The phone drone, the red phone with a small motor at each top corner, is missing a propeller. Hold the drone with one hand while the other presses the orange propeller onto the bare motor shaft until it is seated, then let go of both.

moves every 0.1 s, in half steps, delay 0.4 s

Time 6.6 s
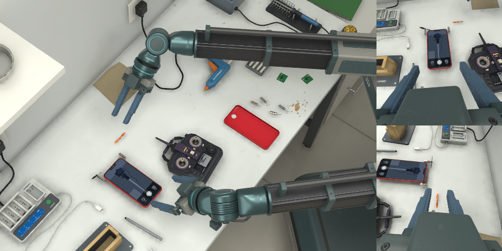C560 R469887470457571444421500561030e520842503 L500885415443569544561500579080e561842391

R502540500e500544502 L502540500e502544498
R502532500e503542505 L502532500e505542497
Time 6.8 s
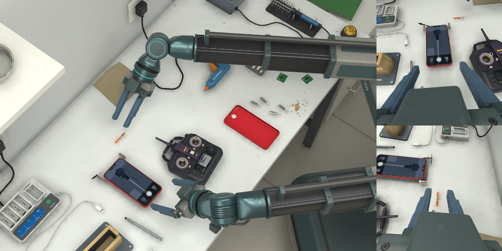C560 R468890470457571444421500561030e520844503 L500889415443569544561500579080e561844391

R502522500e502532502 L502522498e502532498
R502512498e500518500 L502512498e500518498
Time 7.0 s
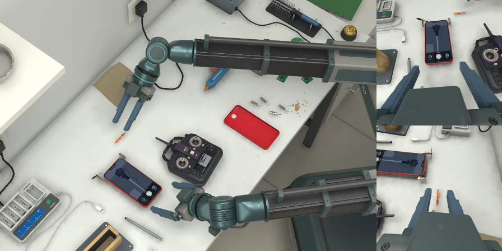C560 R469897470458571444421500561030e520852503 L500895415443569544561500579080e561852391

R502504498e498508500 L502504500e500508500
hold
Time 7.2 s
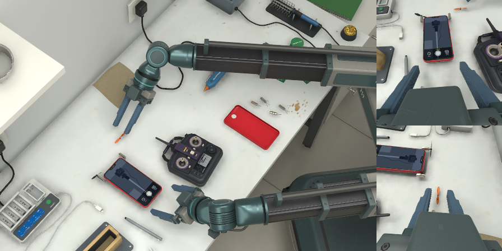C560 R468900470457570444421500561030e520854503 L500898415442568545561500579080e561854391

hold
R497502495502500498492 L488508508497498495500
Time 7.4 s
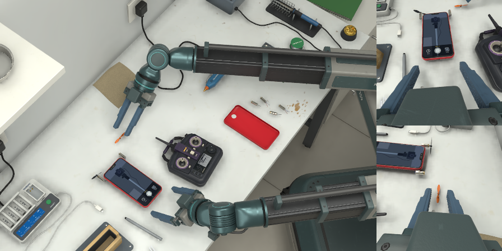C560 R469903470457570443421500561030e521858503 L500901415442568545561500579080e561858390

R494508490507498497486 L477518513492498488500
R492512488509498496500 L474520517490500488500
